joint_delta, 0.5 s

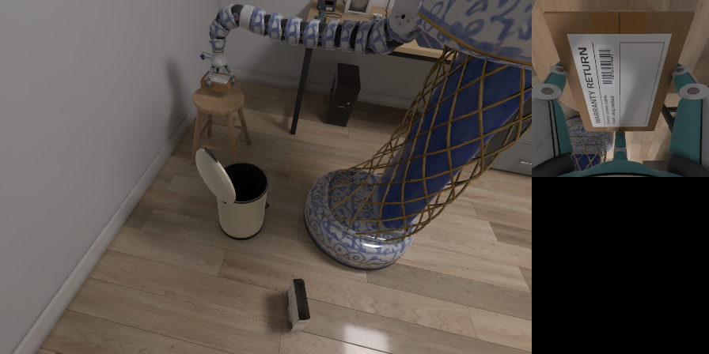R joints 38 27 -16 4 -6 -33 116, 899 -390 526, 0 0 -100, -53 -85 0, 135, tips 0 -79 147, 65 37 147, -64 37 148. Torso joints 218. Camera 427 887 1249, 8 -66 -75, -98 -20 8

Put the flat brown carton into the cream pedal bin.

R496501502499503501500485t500511503i485488503m515490503
